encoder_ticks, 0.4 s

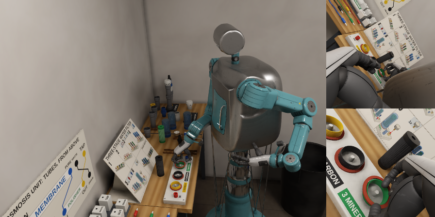R joints 6 7 -52 105 -19 -79 54, 337 -6 48, -5 5 -100, 100 0 -5, 21, tips 16 21 107, 17 71 108, 6 44 70. L joints -66 -13 37 121 118 -82 -12, 63 203 218, 24 -97 3, -91 -22 34, 96, tips 15 12 123, 21 -106 124, 4 -106 125. Torso joints 419. Base. Camera 556 1287 1017, -10 -90 -42, -98 15 -9
2120,2124,1456,3242,1833,1152,2668,21,16,21,107,17,71,108,6,44,70,1292,1901,2474,3426,3394,1114,1910,96,15,12,123,21,-106,124,4,-106,125,419,0,0,2048

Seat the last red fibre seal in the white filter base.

2136,2108,1442,3210,1788,1154,2672,30,15,16,107,16,78,108,7,44,74,1292,1901,2474,3426,3394,1114,1910,96,15,12,123,21,-106,124,4,-106,125,419,0,0,2048
